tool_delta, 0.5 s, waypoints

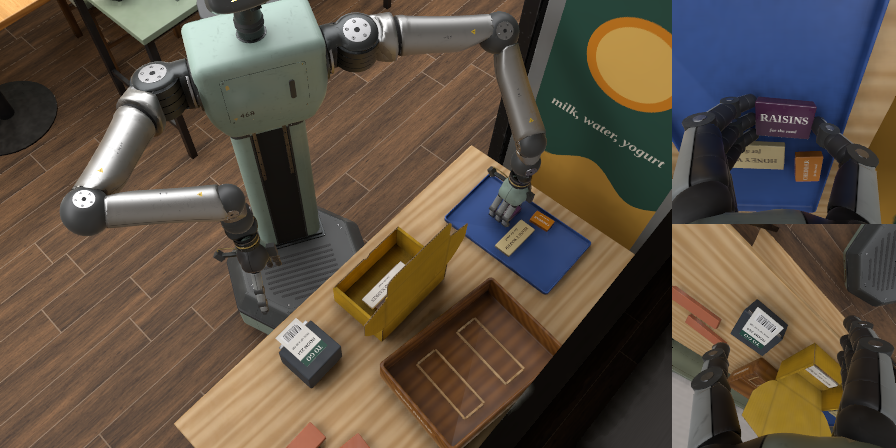R -248 1445 707, 17 95 -26, -1 26 97, 126, tips 0 -75 145, 23 74 147, 0 74 147, -23 74 147. L 421 1625 1015, -1 100 -1, 74 1 67, 61, tips 0 40 145, 23 -39 147, 0 -39 147, -23 -38 147. Base. Camera 1646, -4 85 52, 100 5 0

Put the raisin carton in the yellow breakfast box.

R500500500i500500500m500500500r500500500 L501499467496494500485t500489498i500507499m500508499r500505499 B500500500
